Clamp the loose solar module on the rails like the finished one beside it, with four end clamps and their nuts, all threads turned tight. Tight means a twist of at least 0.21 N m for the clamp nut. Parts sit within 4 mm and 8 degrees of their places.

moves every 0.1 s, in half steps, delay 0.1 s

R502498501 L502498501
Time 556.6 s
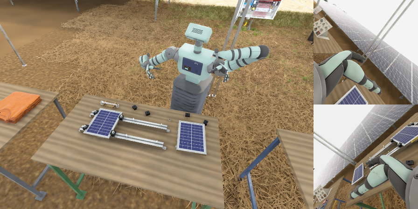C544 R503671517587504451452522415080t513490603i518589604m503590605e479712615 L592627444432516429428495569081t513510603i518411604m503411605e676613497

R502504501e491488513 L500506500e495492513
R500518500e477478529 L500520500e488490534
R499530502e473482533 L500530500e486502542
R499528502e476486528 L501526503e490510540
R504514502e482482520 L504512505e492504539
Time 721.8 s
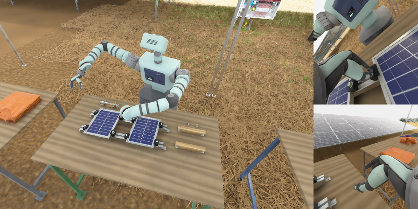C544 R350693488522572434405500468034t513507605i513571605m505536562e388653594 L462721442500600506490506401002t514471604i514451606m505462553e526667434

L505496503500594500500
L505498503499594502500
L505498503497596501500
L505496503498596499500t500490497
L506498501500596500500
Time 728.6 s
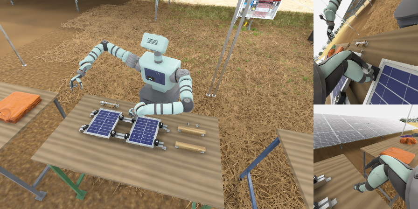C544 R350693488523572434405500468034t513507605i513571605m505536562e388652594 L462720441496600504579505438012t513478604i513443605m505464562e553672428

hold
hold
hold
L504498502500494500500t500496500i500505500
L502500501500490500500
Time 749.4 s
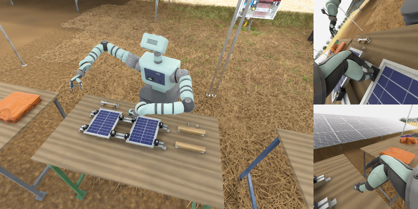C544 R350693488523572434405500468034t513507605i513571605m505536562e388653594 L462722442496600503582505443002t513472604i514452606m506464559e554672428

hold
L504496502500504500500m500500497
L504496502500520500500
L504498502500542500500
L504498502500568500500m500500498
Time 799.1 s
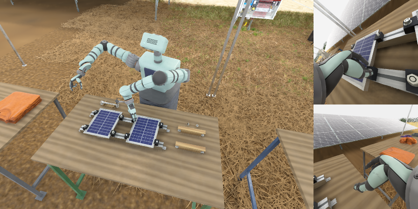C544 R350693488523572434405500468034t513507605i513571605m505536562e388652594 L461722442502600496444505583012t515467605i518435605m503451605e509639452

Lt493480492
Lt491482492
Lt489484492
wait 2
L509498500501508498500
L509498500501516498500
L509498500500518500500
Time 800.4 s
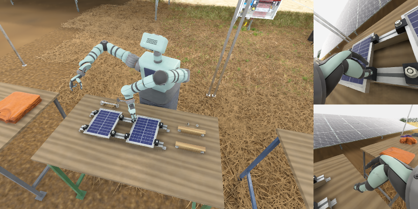C544 R350693488523572434405500468034t513507605i513571605m505536562e388652594 L461722442502600496456505589011t514466605i518435605m501451606e510638452

L509498500500502500500
L509498500500512500500
L509498500500520500500
L509498500500516500500
Lt498497498
Lt496496497
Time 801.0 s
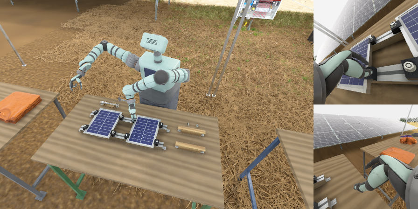C544 R350693488523572434405500468034t513507605i513571605m505536562e388652594 L461722442501600495465505594010t515466604i518435605m501451606e512636451

Lt494494496
Lt491490495
L504498502500510500500t490486494
L505498503500518500500t489486494
L506496501500512500500
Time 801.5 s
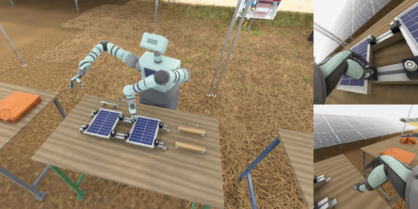C544 R350693488523572434405500468034t513507605i513571605m505536562e388652594 L461722442501600495468505595011t517467604i518435605m502453605e512636451

L505498498500504500500
hold
hold
L506498501500510500500
L506498501500518500500
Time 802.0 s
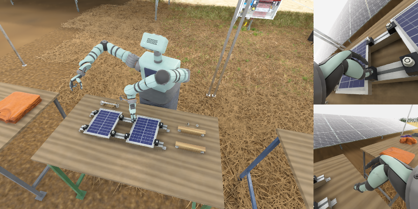C544 R350693488523572434405500468034t513507605i513571605m505536562e388652594 L461722442501600495474505597009t517466603i518435605m502453605e513636451

L505498498500512500500
Lt494490496
Lt493489495
Lt491489495
L504496500500502500500t489490495
L504496500500510500500t487490495m502507497
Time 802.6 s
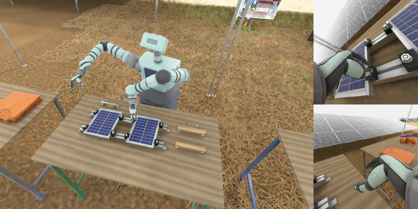C544 R350693488523572434405500468034t513507605i513571605m505536562e388652594 L461722442501600495482505598007t519463603i518435605m502454605e514635450

L506498501500514500500t486492496e510504490
L506498501499510502500
hold
hold
hold
L504498500502508501500
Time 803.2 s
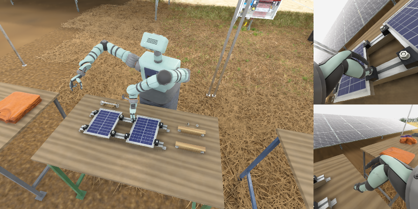C544 R350693488523572434405500468034t513507605i513571605m505536562e388652594 L461722442501600495489505599006t520462602i518435605m502453605e516635449

L504498500502514501500
L504498500500512500500
hold
hold
L504498497500508500500
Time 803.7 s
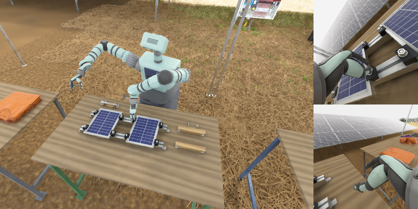C544 R350693488523572434405500468034t513507605i513571605m505536562e388652594 L461722442500600495496505600005t520461602i518435605m502453605e517635448

L503498499500514500500
L503498499499510502500
Lt490496498
L503498499t488496498
Lt486495497
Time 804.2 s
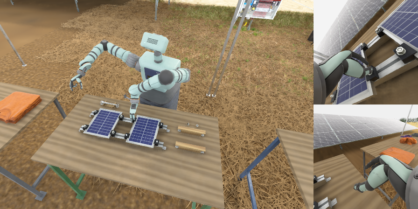C544 R350693488523572434405500468034t513507605i513571605m505536562e388652594 L462722442500600495502505600004t521461602i518435605m502454605e518634448

L503498499502502501500t485495497
L503498499502508501500
L503498499500514500500
L503498499500512500500
hold
hold
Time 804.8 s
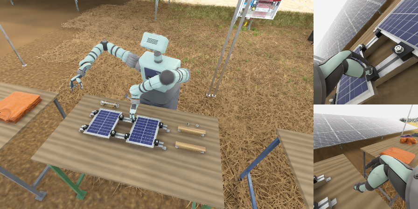C544 R350693488523572434405500468034t513507605i513571605m505536562e388652594 L462722442500600495509505599003t521460601i518435605m502454605e520634447

L503498499499500502500t494507503m499493500
Lt492516502m500493499
Lt491516502m500493499
Lt491516501m500492499
Lt492520500m499492501
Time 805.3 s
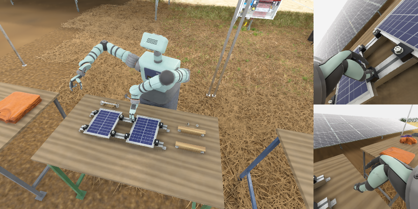C544 R349694488523572434405500468034t513507605i513571605m505536562e388652594 L461722442499600495510505599019t515473604i518435605m502447604e520634447

Lt498517500m500494501
Lt501507501m501497501
Lt502498501
Lm501500500
Lt501496500m501500500
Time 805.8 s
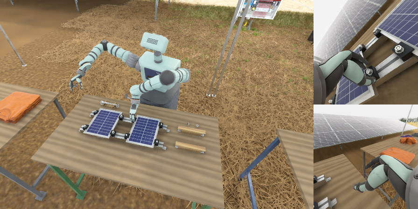C544 R350693488523572434405500468034t513507605i513571605m505536562e388652594 L462722442499600495510505599036t512486604i518435605m502440605e520634447

hold
hold
L502494501t500499500
L502490501
L502484501
L502480501
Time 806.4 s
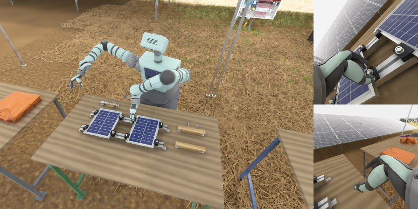C544 R350693488523572434405500468034t513507605i513571605m505536562e388652594 L462721442499600495510505599033t513483604i518435605m503440605e520633447

L504482502
L504486502
hold
L503496499
hold
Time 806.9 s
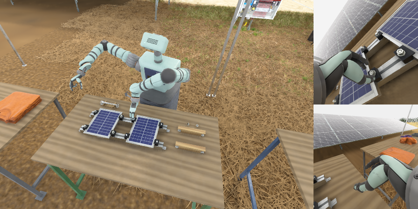C544 R350693488523572434405500468034t513507605i513571605m505536562e388652594 L462718442499600495510505599033t513483604i518435605m503440605e521631448

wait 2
Lt500502501i500498501m500505497
Lt500513501i498491501m501518484
Lt500520500i496483500m502523465
Lt501521499i496482499m501516463
Lt501515498i497488498
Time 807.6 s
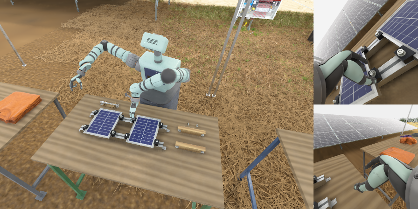C544 R350693488523572434405500468034t513507605i513571605m505536562e388652594 L462718442499600495510505599039t513493606i516425606m504458588e521631448

Lt500510498i498492498
Lt499506499m500500497
hold
hold
L509492500500494500500t500490501i500505501
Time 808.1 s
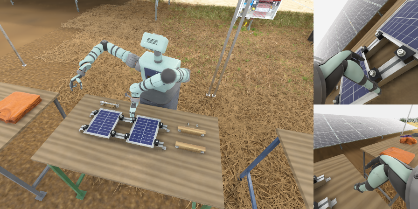C544 R350693488523572434405500468034t513507605i513571605m505536562e388652594 L462718442499600495510505599061t512510603i513411604m505463563e521631448

L518484496500484500500t500486501i500511502
L532476492500468500500t500485501i500512501
L544474490500456500500t500488500i500513500
L554478489500446500500t500488500i500512500
L561486485500440500500t500487500i500512500
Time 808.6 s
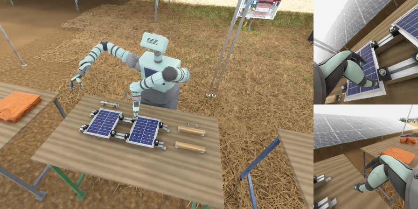C544 R350693488523572434405500468034t513507605i513571605m505536562e388652594 L471713439500600495477505597033t513491605i513428605m505463563e524628448

L563492484498436499500t500489500i500512500
L564496483499434497500t500499500i500503500m500500499
L566498484501432498500t501490498i501512498m500500498
L566498484500432500500t500499500i500504500m501500500
L566498484500434500500t501494499i501507499m501500500
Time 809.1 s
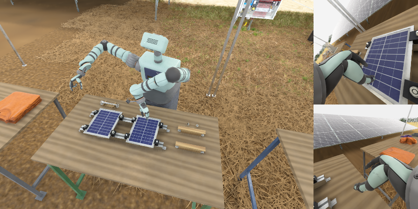C544 R350693488523572434405500468034t513507605i513571605m505536562e388652594 L486713435503600496429504570015t513480604i513441605m505463562e528628446

L566496484501434498500t501485496i502515496m500500498
L566496484501434498500t500498500i500502500m499500500
L566498484501434498500t499504501i499495501m500500501
L566498484500434500500t499509502
L564498483498434499500m500500501
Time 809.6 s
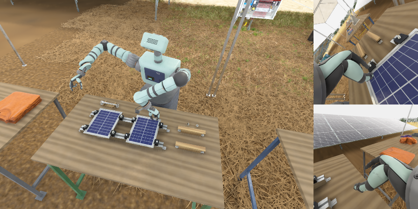C544 R350693488523572434405500468034t513507605i513571605m505536562e388652594 L503712431504600500401505514010t513476604i513445605m505463562e538631440

L564498483499434497500
L566498484501434498500
L566496484500434500500
L565496485500434500500
L566498484500436500500
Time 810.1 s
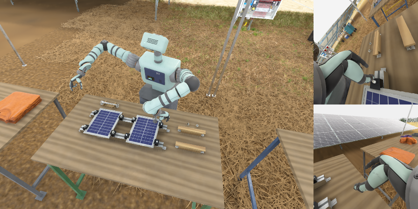C544 R350693488523572434405500468034t513507605i513571605m505536562e388652594 L522712425504600502415505447015t512480604i513442605m505463562e560636436

L566498484500436500500
L566498484500434500500
L563496484500434500500
L563498484500434500500
L565498485500436500500
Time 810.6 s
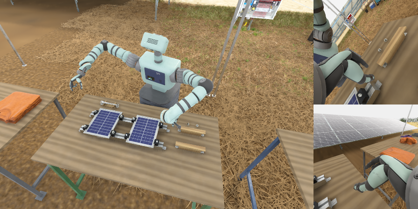C544 R350693488523572434405500468034t513507605i513571605m505536562e388652594 L538712421502600504457505410015t512480604i513442605m505463562e576640437

L566498484500436500500
L565496485501436498500
L565496485500434500500
L563498484500434500500
L561498483500438500500
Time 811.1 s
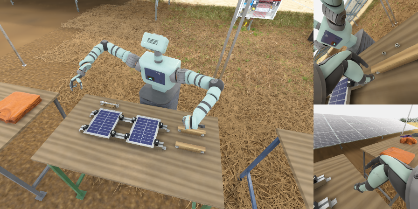C544 R350693488523572434405500468034t513507605i513571605m505536562e388652594 L555712416499600505519505402015t512480604i513442605m505463562e596645444

L558498486500442500500
L543496492500456500500
L527496497500472500500
L513498498
hold
